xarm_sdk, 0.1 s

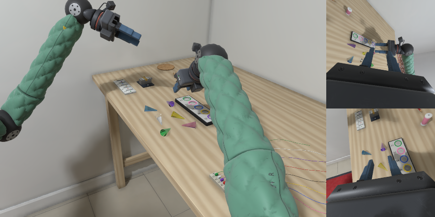R 891 224 126, 12 72 -69, 98 -18 -2, 41. L 800 370 278, 69 -58 -44, -24 -75 62, 37. Camera 390 -386 482, 49 72 -49, 82 -57 0
right.set_servo_cartesian([891.4, 223.5, 125.5, -178.0, -46.4, 78.0])
right.set_gripper_position(314)
left.set_servo_cartesian([799.9, 369.8, 277.6, 125.2, -40.9, 24.7])
left.set_gripper_position(283)

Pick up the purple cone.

right.set_servo_cartesian([905.4, 267.9, 97.0, -178.9, -39.6, 78.1])
left.set_servo_cartesian([822.0, 348.8, 281.3, 123.3, -35.5, 24.5])
